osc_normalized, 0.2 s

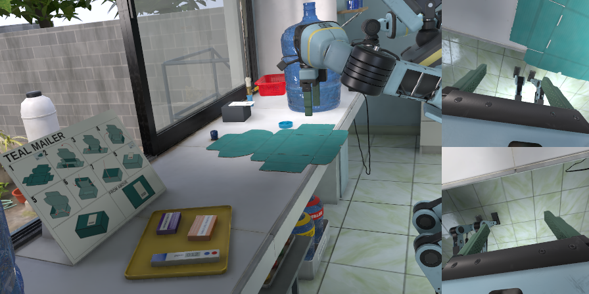R 361 -506 158, 0 0 -100, 0 -100 0, 110. L 473 246 206, 0 0 -100, 0 -100 0, 110. Base. Camera 217 1501 524, 40 -86 -31, -92 -38 -11

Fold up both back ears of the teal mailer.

[0.000, 0.000, 0.000, 0.000, 0.000, 0.000, -1.00, 0.000, 0.000, 0.000, 0.000, 0.000, 0.000, -1.00, 0.012, 0.015, -0.003]
